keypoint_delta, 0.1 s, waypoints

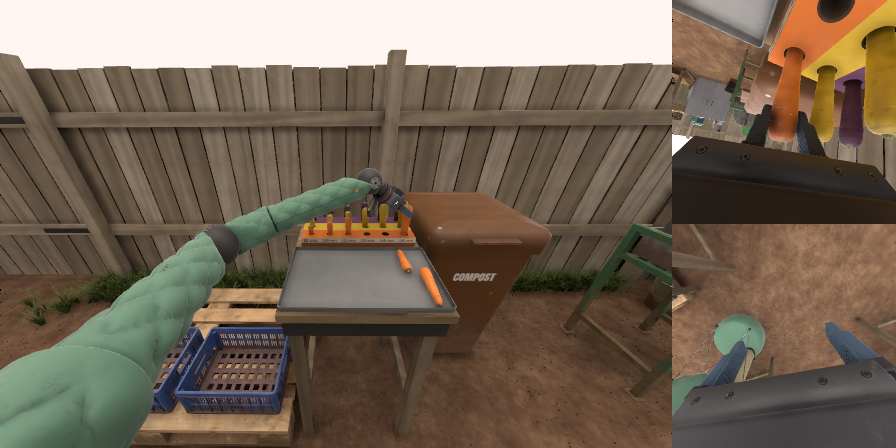R 666 206 139, 0 100 0, 98 0 -21, 110. L 266 353 773, 75 63 19, -25 0 97, 34. Base. Head 12 27. Camera 500, 0 46 89, 100 0 0

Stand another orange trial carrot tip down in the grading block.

R500500500500500500500500500 L500506500496500515504500485 B500500500 E497501
